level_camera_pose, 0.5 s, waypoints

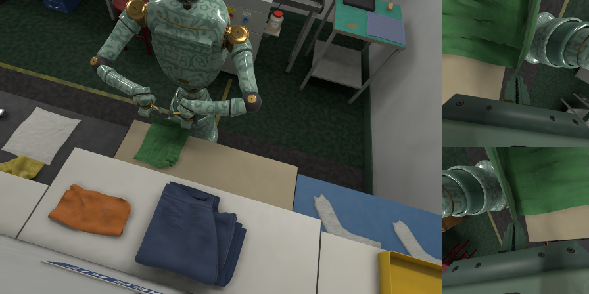R -261 1117 750, 4 99 14, -26 15 -95, 3. L -51 1119 695, 4 99 15, 26 -16 95, 3. Base. Camera 1198, 9 89 46, 99 -10 0
R435779437504599514474515405003 L487780424504599515526484595003 B500500500

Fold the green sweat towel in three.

R432782426504599514474515404001 L484783413504599515526485595001
